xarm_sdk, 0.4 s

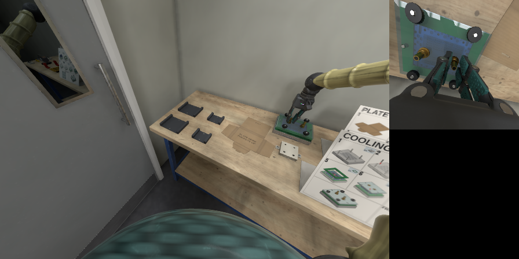R 776 -572 91, 1 0 -100, 50 87 1, 20. Base. Camera 132 2 598, 72 3 -70, 4 -100 0
arm.set_servo_cartesian([775.9, -572.3, 91.0, 179.7, 0.4, 149.9])
arm.set_gripper_position(149)
base.move(0.0, 0.0, 0.0)

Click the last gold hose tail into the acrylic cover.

arm.set_servo_cartesian([775.9, -571.9, 90.0, 179.6, 0.3, 149.9])
arm.set_gripper_position(228)
